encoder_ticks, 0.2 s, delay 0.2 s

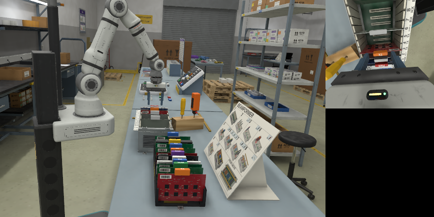R joints 0 16 130 1 34 -66, 444 4 172, 0 1 -100, -91 42 0, 64. Torso joints 594. Base. Camera -250 -1379 549, 46 85 -26, 88 -46 5
2046,2225,3528,2058,2438,1301,64,594,0,0,2048

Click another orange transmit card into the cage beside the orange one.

2192,2169,3547,2056,2479,1158,64,594,0,0,2048
